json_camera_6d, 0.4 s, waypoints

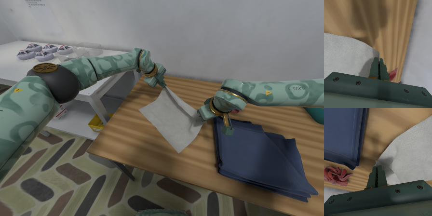R 194 45 485, 1 39 92, -95 30 -12, 3. L 9 -131 617, 45 33 83, 57 -82 2, 2. Base. Head 0 47. Camera 1251, 0 -68 -73
{"right": {"position": [0.194, 0.045, 0.485], "rotation": [0.323, 0.870, -0.371, -0.946, 0.300, -0.122], "gripper": 0.003}, "left": {"position": [0.009, -0.131, 0.617], "rotation": [-0.684, -0.466, 0.562, 0.573, -0.819, 0.018], "gripper": 0.002}, "base": [0.000, 0.000, 0.000], "head": [0.001, 0.819]}

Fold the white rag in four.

{"right": {"position": [0.200, 0.045, 0.493], "rotation": [0.311, 0.877, -0.367, -0.950, 0.290, -0.112], "gripper": 0.006}, "left": {"position": [0.016, -0.131, 0.626], "rotation": [-0.687, -0.473, 0.551, 0.568, -0.823, 0.001], "gripper": 0.005}, "base": [0.000, 0.000, 0.000], "head": [0.001, 0.819]}
